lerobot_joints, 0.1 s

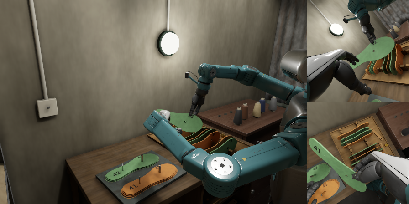R joints 119 2 -91 69 104 -88 155, 536 80 238, 7 69 -72, 13 -72 -68, 0, tips 15 41 124, 23 55 125, 6 54 124. L joints 75 56 -52 83 127 -57 -51, 586 231 204, 20 -50 -84, -39 74 -54, 86, tips 15 4 124, 24 -97 126, 6 -97 126. Torso joints 265. Base. Camera 115 996 614, 55 -78 -30, -81 -58 0
{"right_j1.pos": 119.0, "right_j2.pos": 2.4, "right_j3.pos": -90.9, "right_j4.pos": 69.1, "right_j5.pos": 103.8, "right_j6.pos": -87.5, "right_j7.pos": 154.6, "right_grip.pos": 0, "right_thumb_x.pos": 14.9, "right_thumb_y.pos": 40.8, "right_thumb_z.pos": 124.4, "right_index_x.pos": 23.3, "right_index_y.pos": 55.4, "right_index_z.pos": 125.0, "right_middle_x.pos": 6.1, "right_middle_y.pos": 54.1, "right_middle_z.pos": 124.2, "left_j1.pos": 75.4, "left_j2.pos": 56.3, "left_j3.pos": -52.0, "left_j4.pos": 82.8, "left_j5.pos": 126.7, "left_j6.pos": -56.8, "left_j7.pos": -51.5, "left_grip.pos": 90, "left_thumb_x.pos": 14.6, "left_thumb_y.pos": 3.9, "left_thumb_z.pos": 124.3, "left_index_x.pos": 23.8, "left_index_y.pos": -97.4, "left_index_z.pos": 125.6, "left_middle_x.pos": 6.1, "left_middle_y.pos": -97.2, "left_middle_z.pos": 125.5, "t1.pos": 265.2, "forward.pos": 0.0, "left.pos": 0.0, "turn_left.pos": 0.0}

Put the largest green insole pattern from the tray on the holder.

{"right_j1.pos": 118.9, "right_j2.pos": 2.5, "right_j3.pos": -90.9, "right_j4.pos": 69.1, "right_j5.pos": 103.8, "right_j6.pos": -87.5, "right_j7.pos": 154.4, "right_grip.pos": 0, "right_thumb_x.pos": 16.7, "right_thumb_y.pos": 57.7, "right_thumb_z.pos": 117.6, "right_index_x.pos": 22.2, "right_index_y.pos": 48.3, "right_index_z.pos": 122.4, "right_middle_x.pos": 5.6, "right_middle_y.pos": 47.5, "right_middle_z.pos": 121.1, "left_j1.pos": 77.1, "left_j2.pos": 43.7, "left_j3.pos": -46.4, "left_j4.pos": 70.4, "left_j5.pos": 133.9, "left_j6.pos": -68.7, "left_j7.pos": -67.4, "left_grip.pos": 90, "left_thumb_x.pos": 14.7, "left_thumb_y.pos": 3.9, "left_thumb_z.pos": 124.4, "left_index_x.pos": 23.7, "left_index_y.pos": -96.6, "left_index_z.pos": 125.5, "left_middle_x.pos": 6.0, "left_middle_y.pos": -97.4, "left_middle_z.pos": 125.5, "t1.pos": 265.2, "forward.pos": 0.0, "left.pos": 0.0, "turn_left.pos": 0.0}
